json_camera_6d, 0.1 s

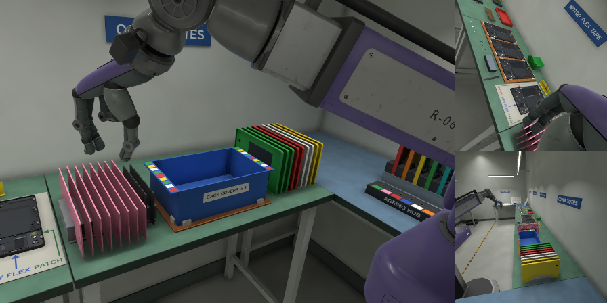R -168 -7 441, -7 91 42, -93 -21 30, 37, tips 15 18 122, 24 71 123, 6 69 123, -9 31 79, -18 32 71. Base. Camera 539, 9 -92 -38
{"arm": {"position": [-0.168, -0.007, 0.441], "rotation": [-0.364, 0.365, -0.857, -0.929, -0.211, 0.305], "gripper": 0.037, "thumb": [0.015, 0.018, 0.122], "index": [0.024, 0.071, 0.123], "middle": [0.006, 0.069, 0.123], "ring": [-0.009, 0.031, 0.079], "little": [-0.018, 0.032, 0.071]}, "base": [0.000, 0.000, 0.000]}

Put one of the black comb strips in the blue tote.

{"arm": {"position": [-0.181, 0.000, 0.511], "rotation": [-0.225, 0.408, -0.885, -0.971, -0.171, 0.168], "gripper": 0.021, "thumb": [0.015, 0.025, 0.122], "index": [0.024, 0.060, 0.123], "middle": [0.006, 0.058, 0.123], "ring": [-0.009, 0.031, 0.079], "little": [-0.018, 0.032, 0.071]}, "base": [0.000, 0.000, 0.000]}
